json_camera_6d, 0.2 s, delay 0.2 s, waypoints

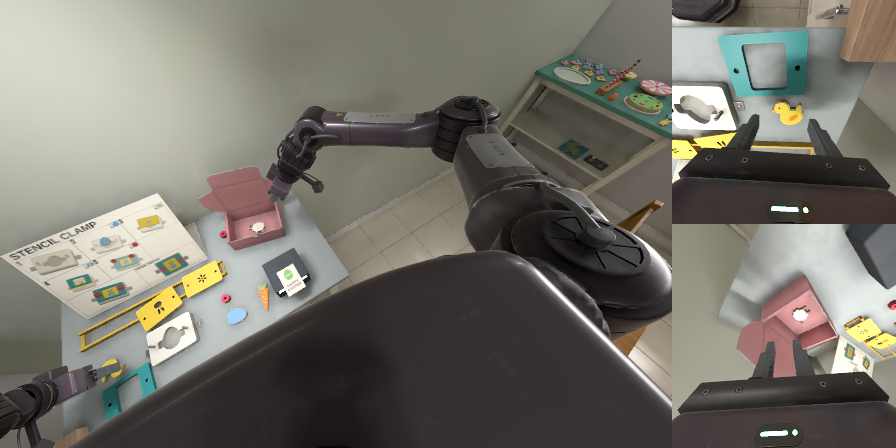R -187 -94 692, -48 34 81, -24 84 -49, 24. L -587 375 549, -11 30 95, -88 41 -23, 70. Base. Camera 726, 0 -51 -86
{"right": {"position": [-0.187, -0.094, 0.692], "rotation": [0.844, 0.426, 0.325, -0.236, 0.840, -0.488], "gripper": 0.024}, "left": {"position": [-0.587, 0.375, 0.549], "rotation": [0.457, 0.863, -0.216, -0.882, 0.409, -0.233], "gripper": 0.070}, "base": [0.000, 0.000, 0.000]}

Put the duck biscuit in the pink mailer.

{"right": {"position": [-0.169, -0.154, 0.709], "rotation": [0.904, 0.043, 0.424, 0.184, 0.858, -0.479], "gripper": 0.024}, "left": {"position": [-0.598, 0.372, 0.554], "rotation": [0.433, 0.863, -0.262, -0.896, 0.380, -0.229], "gripper": 0.070}, "base": [0.000, 0.000, 0.000]}
